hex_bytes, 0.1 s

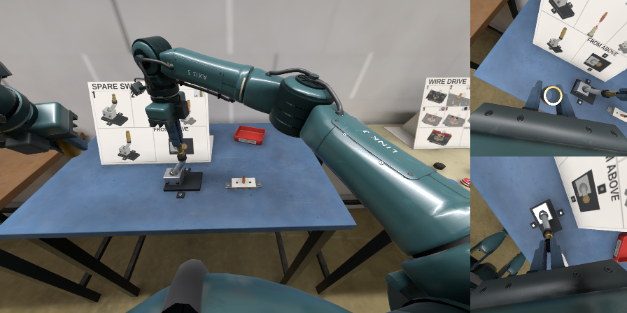R -162 275 392, 0 100 0, 18 0 98, 9. L -358 224 297, -16 84 51, 95 0 30, 26. Base. Head -13 41. Camera 453, 0 65 76, 100 0 0

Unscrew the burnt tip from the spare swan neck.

80280A7FD7FD804555FFF800800800800800800FFF800800800800800
